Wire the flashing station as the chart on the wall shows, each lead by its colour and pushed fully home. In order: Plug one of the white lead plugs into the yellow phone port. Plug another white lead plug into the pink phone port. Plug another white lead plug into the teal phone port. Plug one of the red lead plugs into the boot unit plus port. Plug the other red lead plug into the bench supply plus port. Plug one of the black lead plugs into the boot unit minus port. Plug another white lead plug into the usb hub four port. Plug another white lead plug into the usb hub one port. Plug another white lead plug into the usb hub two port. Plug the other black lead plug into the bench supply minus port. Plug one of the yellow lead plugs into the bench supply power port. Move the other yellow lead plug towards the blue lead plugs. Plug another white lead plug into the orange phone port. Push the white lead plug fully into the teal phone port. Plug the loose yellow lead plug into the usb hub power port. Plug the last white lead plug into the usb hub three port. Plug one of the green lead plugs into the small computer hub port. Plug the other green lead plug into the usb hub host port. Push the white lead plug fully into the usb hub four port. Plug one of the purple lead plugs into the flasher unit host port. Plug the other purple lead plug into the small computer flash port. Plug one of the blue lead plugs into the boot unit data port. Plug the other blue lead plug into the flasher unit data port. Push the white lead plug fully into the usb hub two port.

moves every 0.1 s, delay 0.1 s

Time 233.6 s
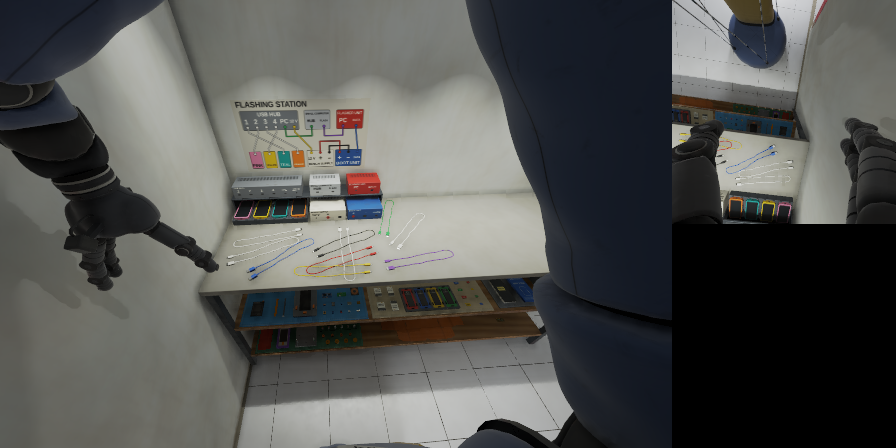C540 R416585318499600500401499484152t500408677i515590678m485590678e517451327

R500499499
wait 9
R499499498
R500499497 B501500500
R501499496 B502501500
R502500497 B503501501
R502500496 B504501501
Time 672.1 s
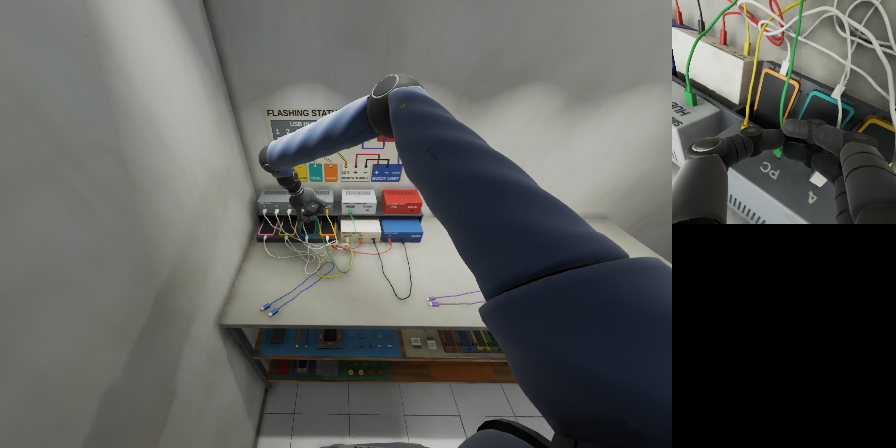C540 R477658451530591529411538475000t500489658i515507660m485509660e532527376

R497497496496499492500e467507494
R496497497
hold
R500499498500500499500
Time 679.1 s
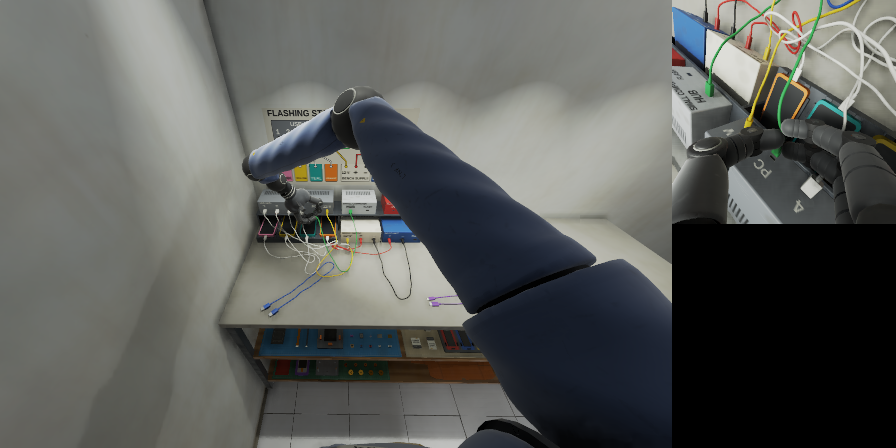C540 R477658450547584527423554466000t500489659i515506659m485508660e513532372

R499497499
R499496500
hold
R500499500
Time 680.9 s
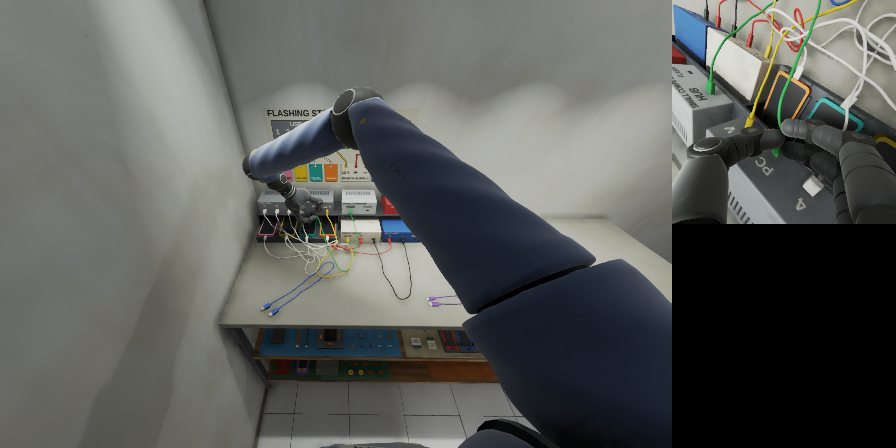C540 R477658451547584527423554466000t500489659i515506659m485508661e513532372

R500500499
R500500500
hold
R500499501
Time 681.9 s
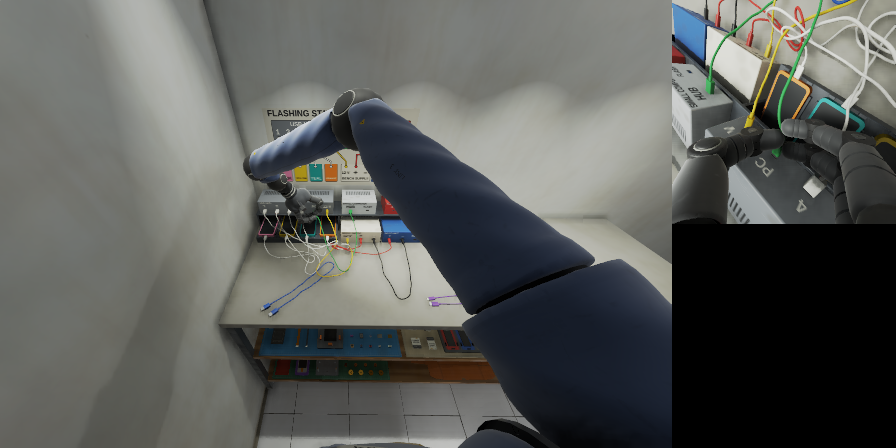C540 R477658452547584527423554466000t500489659i515506659m485508661e513532372

R500498503
R500498504
R500499505
R499499506
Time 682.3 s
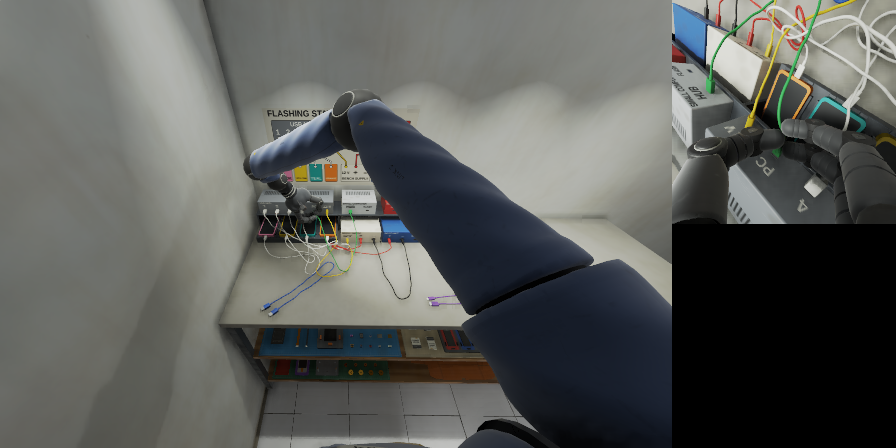C540 R477658453547584527423554466000t500489659i515506659m485509661e512533372

R499499499500500500500
hold
hold
R499498499
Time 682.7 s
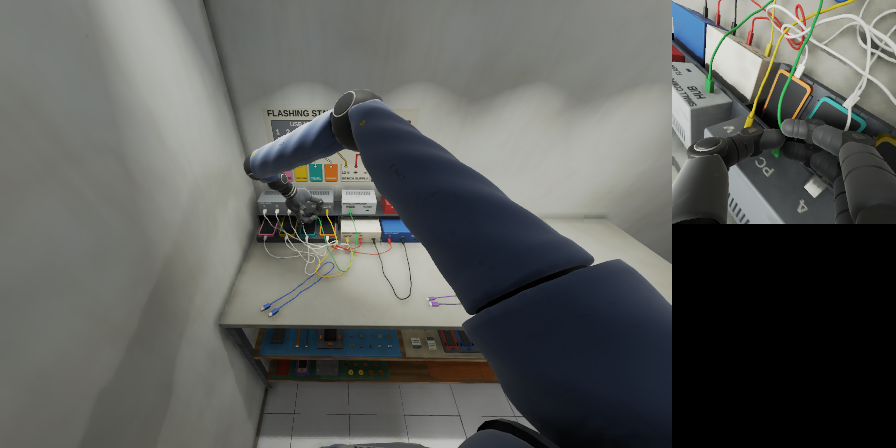C540 R477658452546584527423554466000t500489659i515506659m485508661e513533372

hold
hold
hold
hold
hold
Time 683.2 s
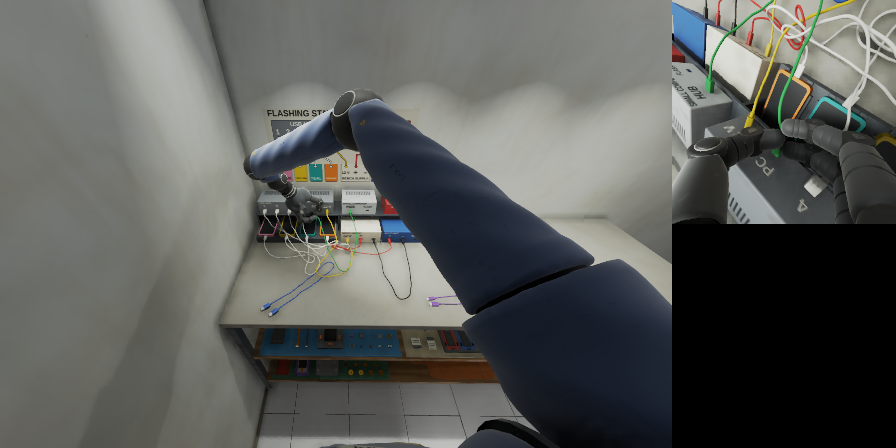C540 R477658452546584527423554466000t500489659i515506659m485509661e513533372

hold
hold
hold
hold
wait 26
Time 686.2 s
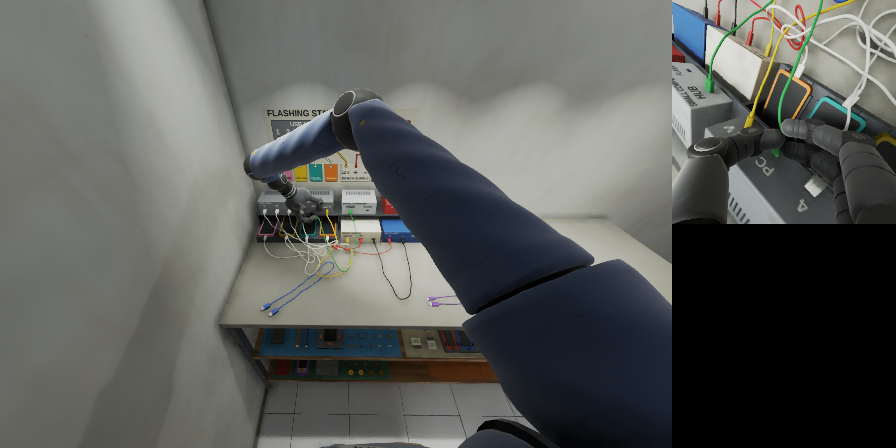C540 R477658452547584527423554466000t500489659i515506659m485509661e513533372

hold
hold
hold
hold
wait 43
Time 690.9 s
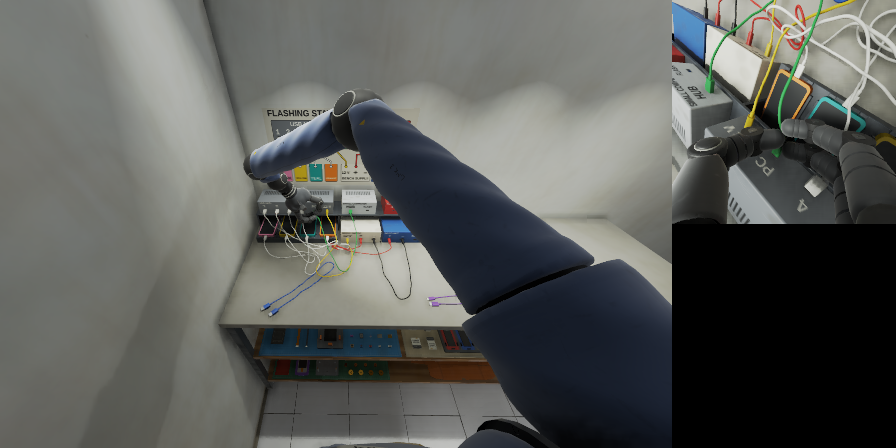C540 R477658452547584527423554466000t500489659i515506659m485509661e513533372

hold
hold
hold
hold
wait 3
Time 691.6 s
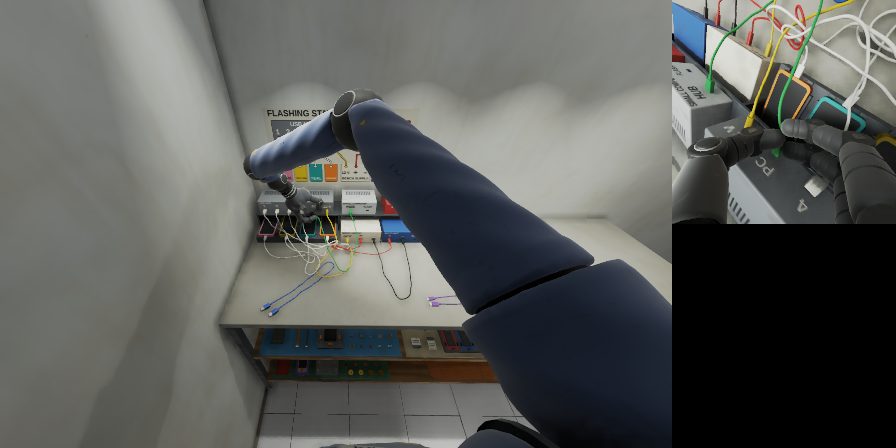C540 R477658452547584527423554466000t500489659i515506659m485509661e513533372

hold
hold
hold
hold
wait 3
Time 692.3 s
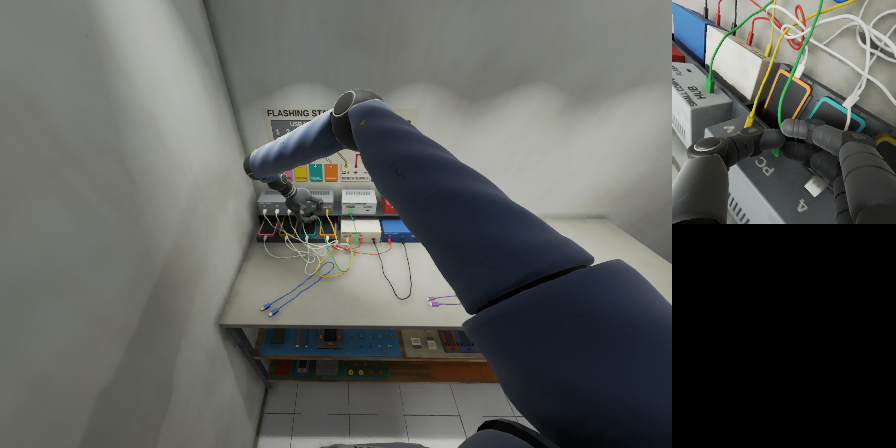C540 R477658452547584527423554466000t500489659i515506659m485509661e513533372

hold
hold
hold
hold
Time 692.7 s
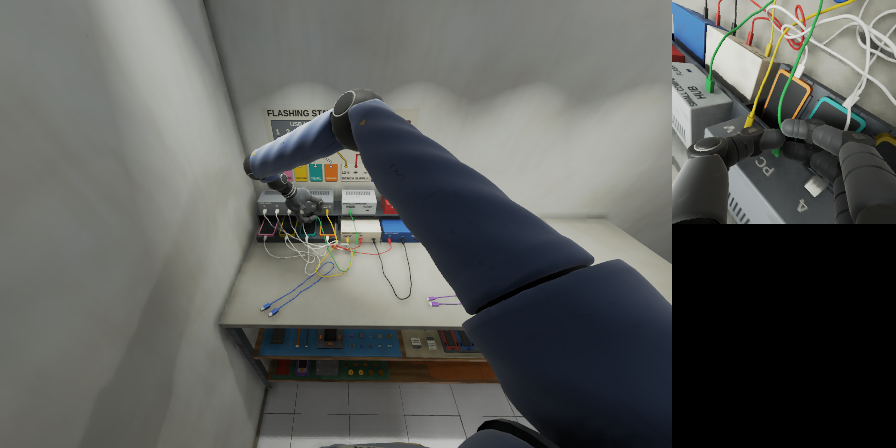C540 R477658452547584527423554466000t500489659i515506659m485509661e513533372

hold
hold
hold
hold
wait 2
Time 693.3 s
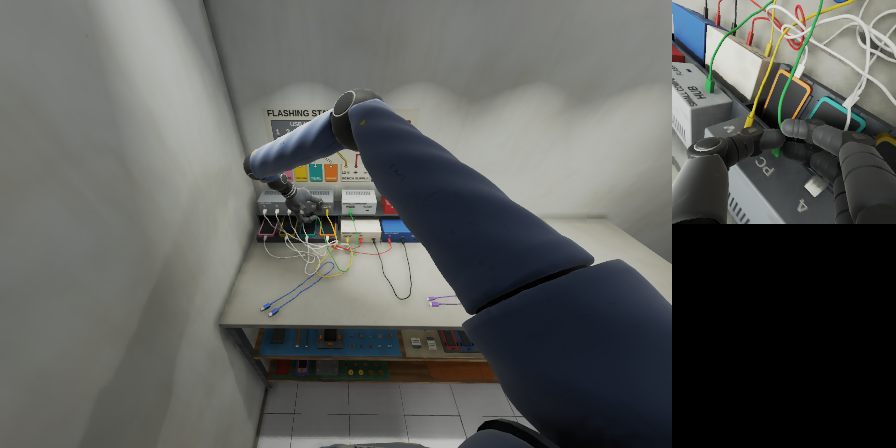C540 R477658452547584527423554466000t500489659i515506659m485509661e513533372

hold
hold
hold
hold
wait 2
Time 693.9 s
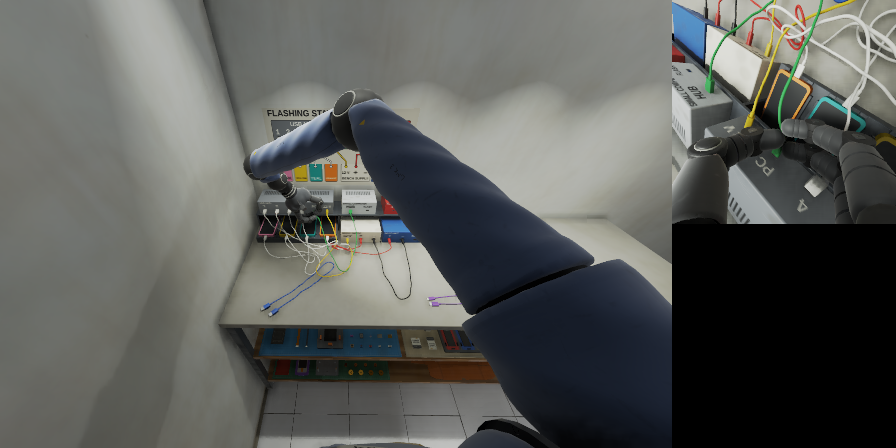C540 R477658452547584527423554466000t500489659i515506659m485509661e513533372

hold
hold
hold
hold
hold
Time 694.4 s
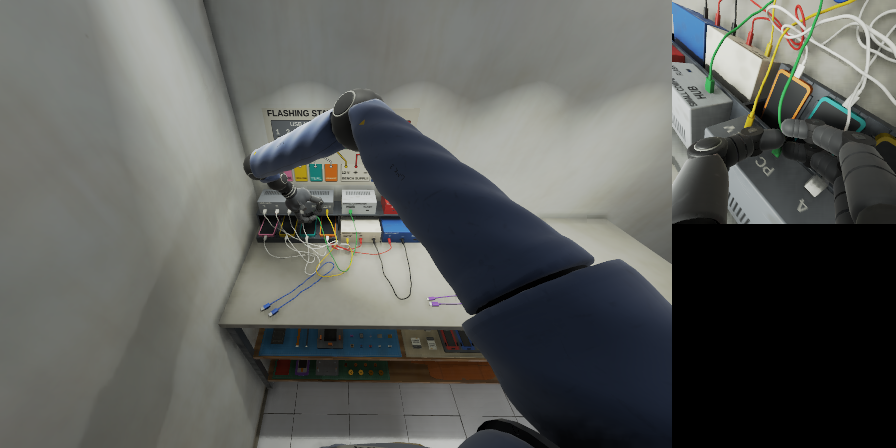C540 R477658452547584527423554466000t500489659i515506659m485509661e513533372

hold
hold
hold
hold
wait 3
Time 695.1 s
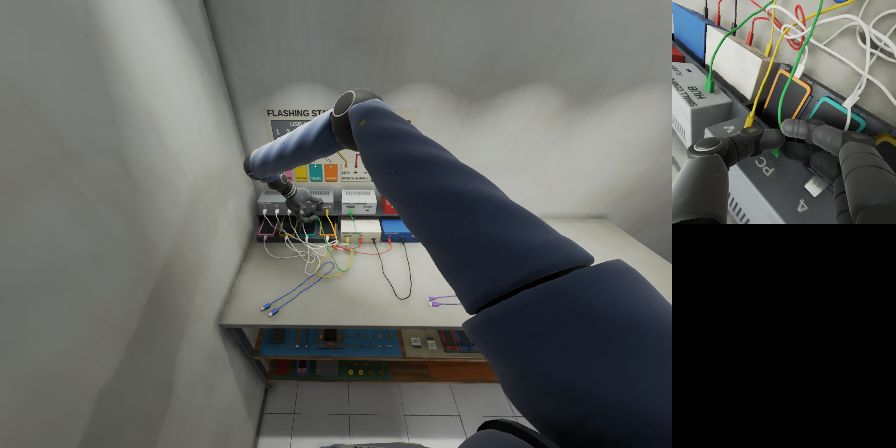C540 R477658452547584527423554466000t500489659i515506659m485509661e513533372

hold
hold
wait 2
R499498500501501503500
R499498501501502507500
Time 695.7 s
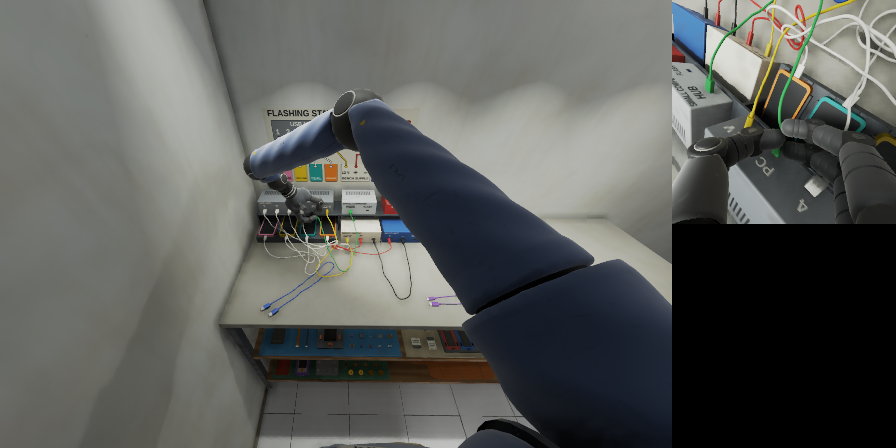C540 R477658452546584527423553466000t500489659i515506659m485508661e513533372

R500497502500502509500
R499497502500501510500t500503497i500499499m500496498
R500498503501501509500
R499498503500501508500
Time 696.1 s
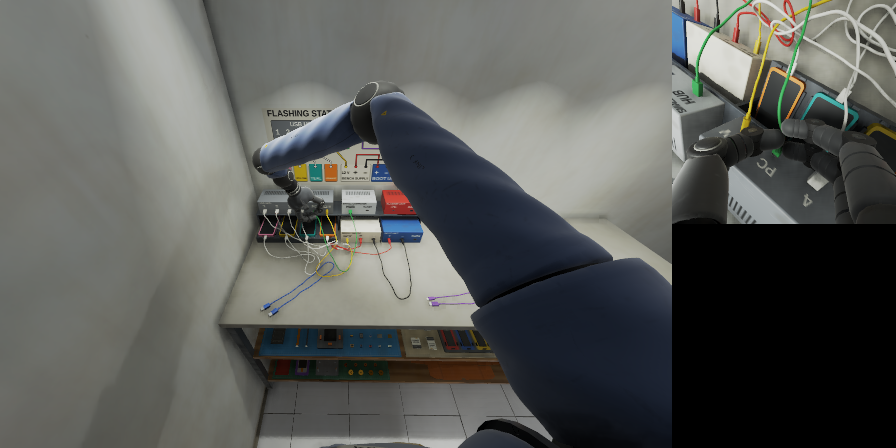C540 R476658453535590527415543468000t500489659i515506659m485509661e523530375

R498498503500501506500
R499498504500501504500
R499498504500500503500
hold
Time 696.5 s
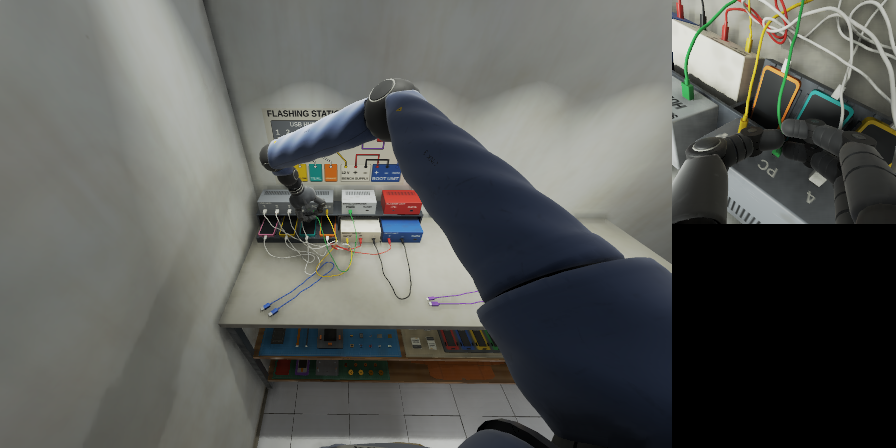C540 R476658453529592526412537470000t500489658i515506659m485509661e530529376

hold
hold
R499497503500500499500
R499496503500500498500
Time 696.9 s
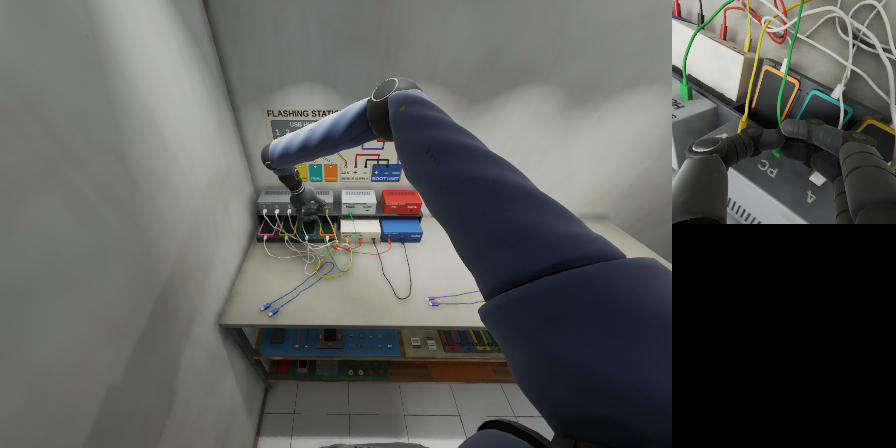C540 R476658453529592526412536469000t500489658i515506659m485509661e531529377

R499496503500500497500
R500496504501500497500t500504498i500498500m500495498
R500496504t500505498
R499496504500500499500
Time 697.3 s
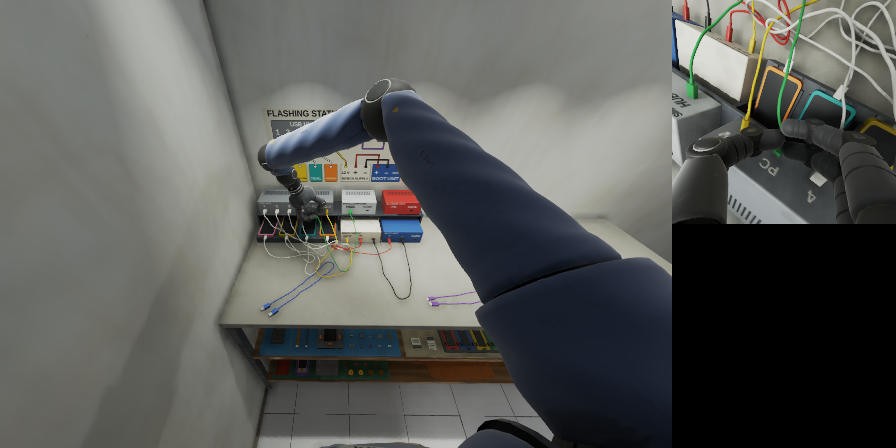C540 R476658453532591526413539470000t500489658i515506659m485509661e528529376

R499496505500500499500t500505497i500497498m500493496
R499497505
hold
Rt500506496i500496498m500492496
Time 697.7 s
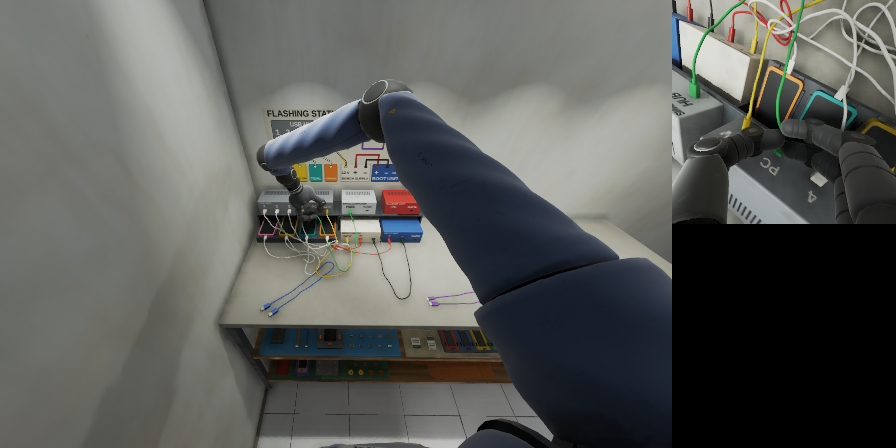C540 R477658453533591526414540469000t500489659i515505659m485510661e527530376

hold
Rt500507496m500491496
hold
Rt500508495i500495497m500490495
R499497505
R499497506t500509494i500494497m500489494
R500497506
R500497507
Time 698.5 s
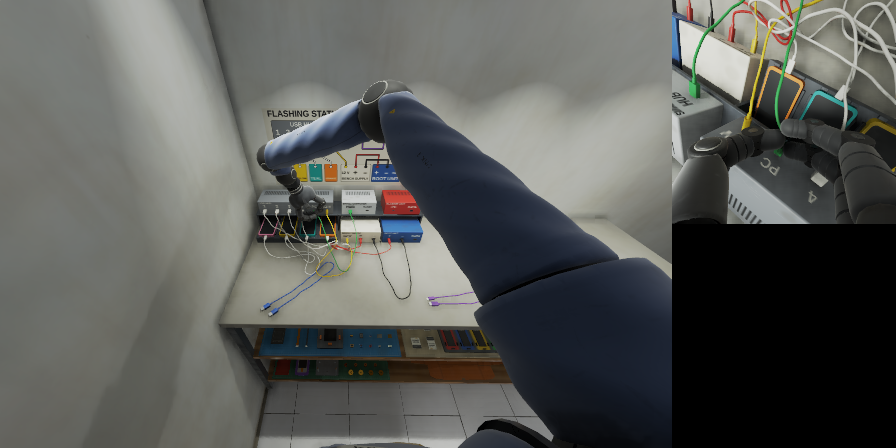C540 R477658454533591526414540469000t500490659i515505659m485510661e527530376

hold
R500496506
hold
R499499499500500500500
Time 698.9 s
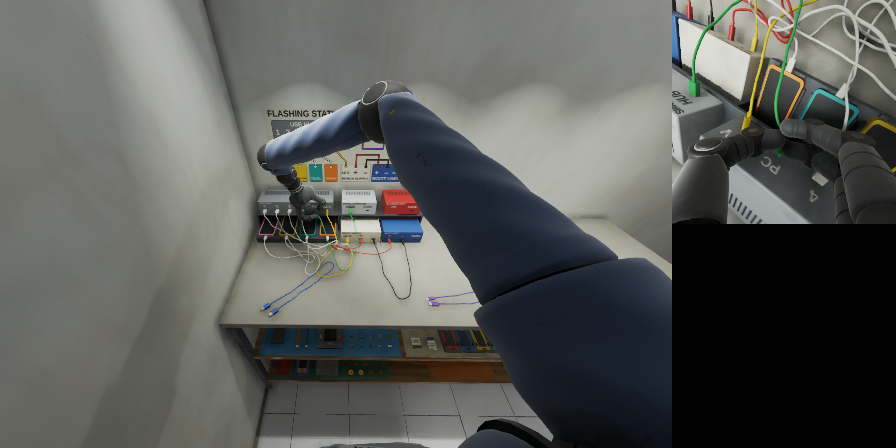C540 R477658454533591526414540469000t500490659i515505659m485510661e527530376

R500498499
hold
R500497499501500500500
hold
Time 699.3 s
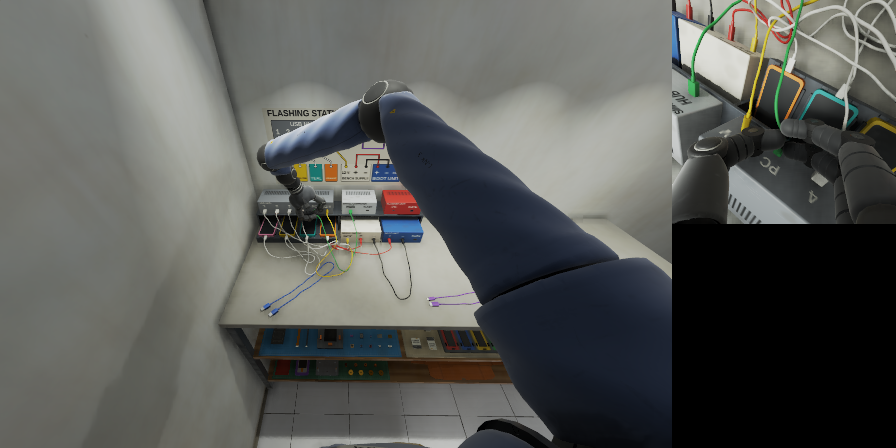C540 R477658453533591526414540469000t500490659i515505659m485509661e527530375

R500497500
Rt500509494
R500496500501500502500t500506496i500497498m500493496
R500496500501500504500t500498498i500505500m500501498
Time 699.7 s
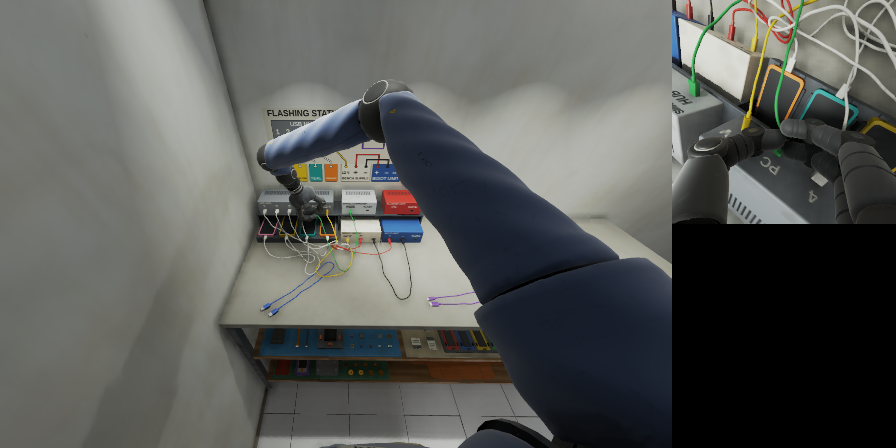C540 R477658453533591526414540469000t500490659i515505659m485509661e527530375

R501496500500500507500t500492500i500512501m500507499
R501497499500500512500t500490500i500513501m500508499
R501498499500502515500t500491501i500511501m500508499
R500498498500505516500i500504500m500504500
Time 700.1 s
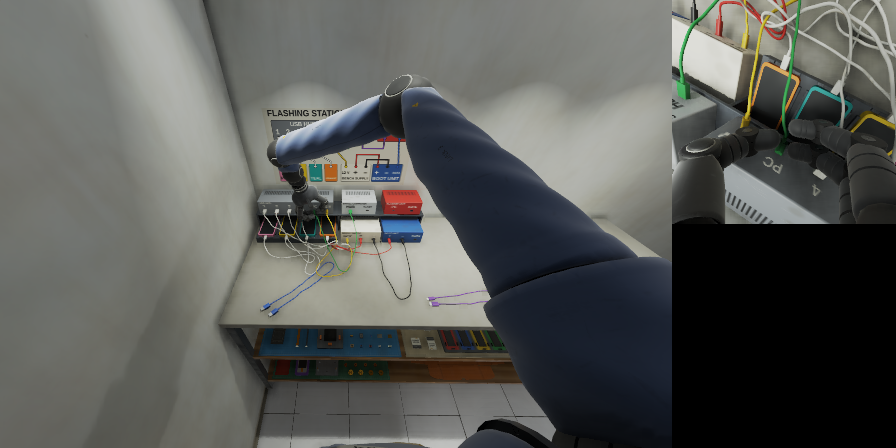C540 R477657454521594527409529470011t500482658i515516660m485516660e538528377

R498498498500504511500t500499500i500501500m500501500
hold
R497499497500500501500t500501500
hold
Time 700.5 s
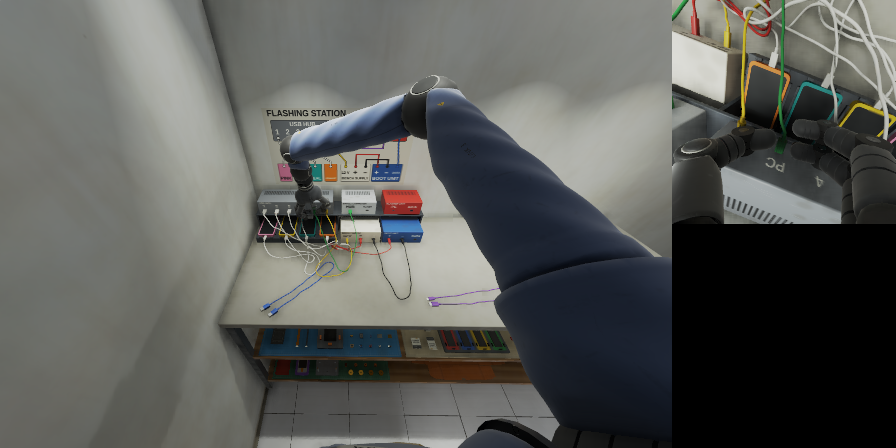C540 R476657453510596526405517474016t500480658i515519660m485519660e550528378

R500498499
R501491498496503502500
R499484497492507504500
R491482497490509505500
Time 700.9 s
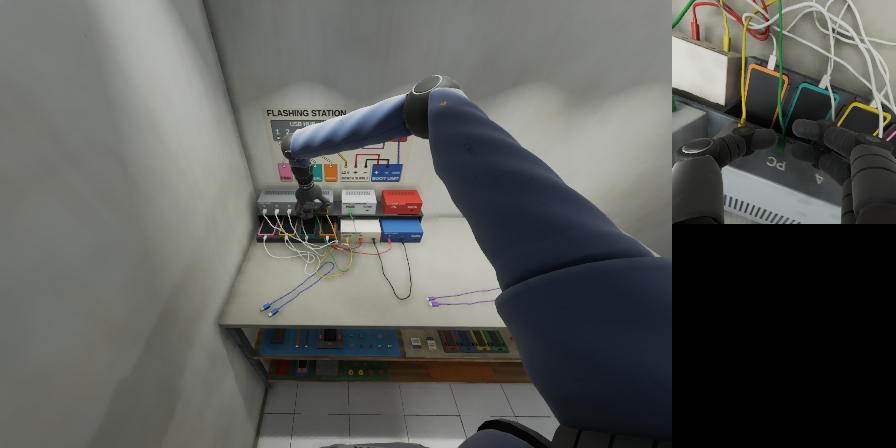C540 R476655453509597522404514477016t500480658i515519660m485518660e551528378

R481485497488510506500t500497500i500503500m500503500e479507500
R473490498489510505500t500495500i500505500m500505500
R470495499492508504500i500504500
R475499499495506503500
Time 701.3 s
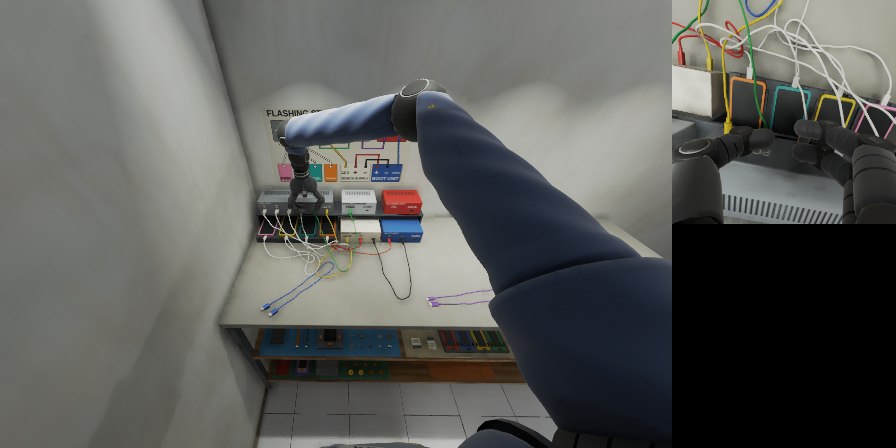C540 R467650452503600505401503489023t500476659i515522660m485522660e545530378

R483500499497504503500
R491499499498502502500
R497498499
hold
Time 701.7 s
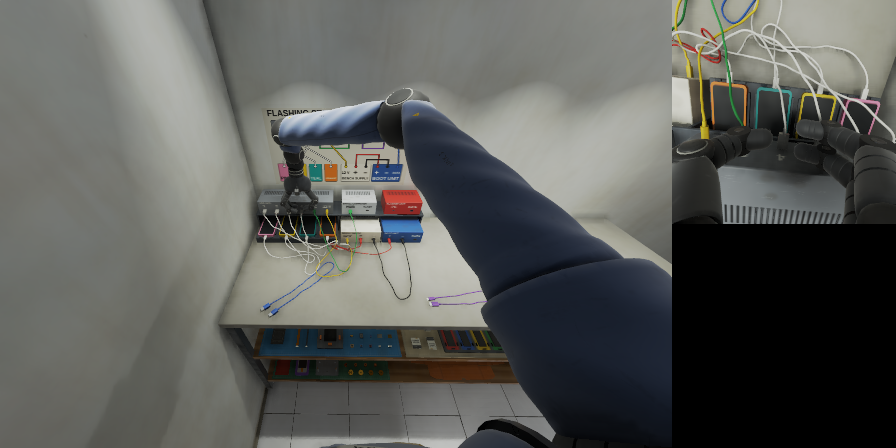C540 R461650452499600500400499495025t500475658i515523660m485523660e538534378

hold
hold
R498507501500503500500t500502500i500498500m500498500
R498515503500506500500t500503500i500499500m500499500
R498517502t500502500i500499500m500499500
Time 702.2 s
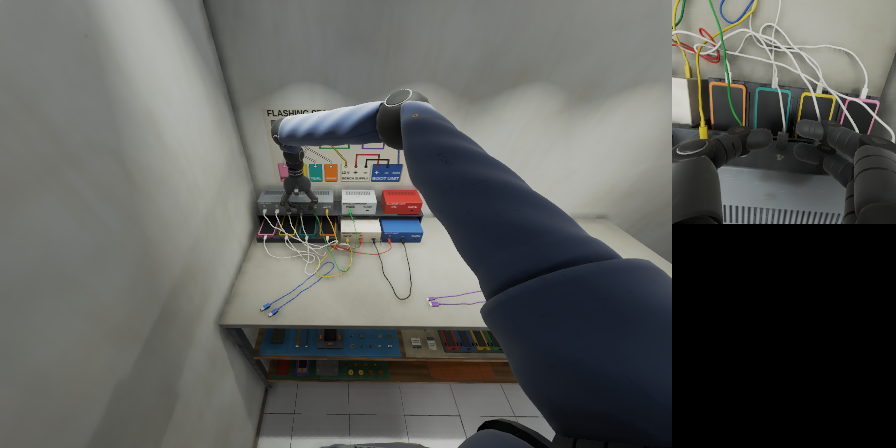C540 R461652452499600500400499496025t500475658i515523660m485523660e537535378

R498512500501502500500
R499505499
R500501498
hold
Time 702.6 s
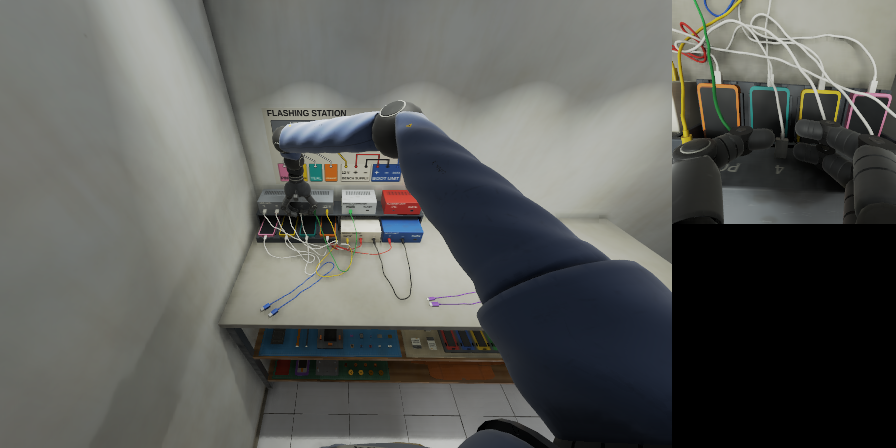C540 R460658453499600501400499501022t500477658i515522660m485522660e536540378

Rt500503500i500496500m500496500
Rt500504500i500495500
Ri500495500m500496500
Rt500503500i500495500m500496500
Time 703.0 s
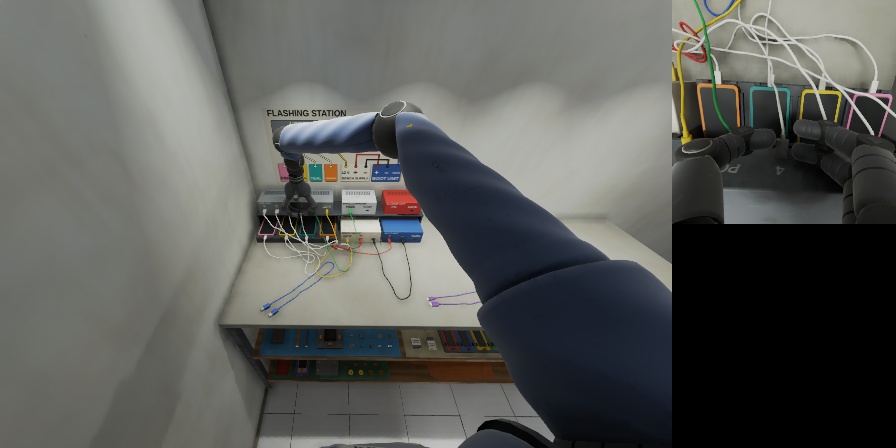C540 R460658453499600501400499501017t500480658i515519660m485520660e536540378

Rt500503500i500495500m500496500
Rt500503500i500495500m500496500
Rt500499500i500495500m500496500
Rt500498500i500495500m500496501
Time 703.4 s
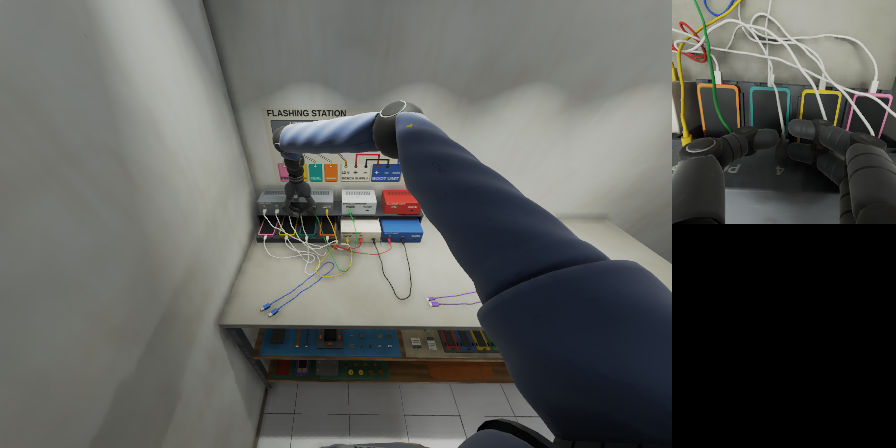C540 R460658453499600501400499501009t500483659i515513660m485515660e536540378

Ri500495500m500501500
Rt500503499i500499499m500499499
Rt500504498i500500499m500499499
Rt500505498i500499499m500497499
